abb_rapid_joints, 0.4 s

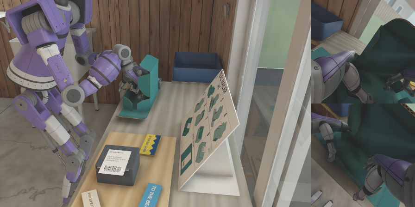R joints 44 14 -34 119 20 -110 32, 393 -51 63, -35 -2 -94, 92 19 -35, 85, tips 15 -3 125, 24 97 126, 7 97 125, -10 41 66. L joints 15 23 -12 114 47 -40 48, 452 68 54, 15 -87 -46, -97 -23 11, 96, tips 19 37 106, 22 -129 107, 4 -130 108, -12 -131 104. Torso joints 448. Base. Camera 650 -1244 646, -9 88 -47, 99 11 1
T_ROB_R: MoveAbsJ [44.3,14.1,-33.8,119.0,20.4,-110.3,32.5], vmax, fine, tool0;
T_ROB_R: g_MoveTo 84.7;
T_ROB_R: Set_thumb [15.3,-2.7,124.5];
T_ROB_R: Set_index [24.1,96.9,125.6];
T_ROB_R: Set_middle [6.7,97.3,125.1];
T_ROB_R: Set_ring [-10.0,40.7,65.8];
T_ROB_L: MoveAbsJ [15.3,22.9,-12.0,114.0,47.2,-39.7,48.3], vmax, fine, tool0;
T_ROB_L: g_MoveTo 96.0;
T_ROB_L: Set_thumb [18.6,37.2,105.5];
T_ROB_L: Set_index [21.7,-129.2,106.6];
T_ROB_L: Set_middle [4.0,-130.4,107.9];
T_ROB_L: Set_ring [-12.3,-130.9,104.2];
Set_torso [448.4];
Set_base [0.0,0.0,0.0];

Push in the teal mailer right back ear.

T_ROB_R: MoveAbsJ [38.4,21.8,-37.7,129.8,11.7,-85.1,25.4], vmax, fine, tool0;
T_ROB_R: g_MoveTo 83.4;
T_ROB_R: Set_thumb [15.3,-2.4,124.5];
T_ROB_R: Set_index [23.7,96.4,125.6];
T_ROB_R: Set_middle [6.8,96.3,125.2];
T_ROB_R: Set_ring [-10.0,40.4,65.4];
T_ROB_L: MoveAbsJ [15.0,23.0,-13.0,112.6,47.9,-36.7,45.5], vmax, fine, tool0;
T_ROB_L: Set_thumb [2.2,34.1,106.1];
T_ROB_L: Set_index [21.3,-128.8,107.8];
T_ROB_L: Set_middle [4.0,-130.2,108.0];
T_ROB_L: Set_ring [-12.2,-131.1,104.1];
Set_base [-0.1,0.0,0.0];
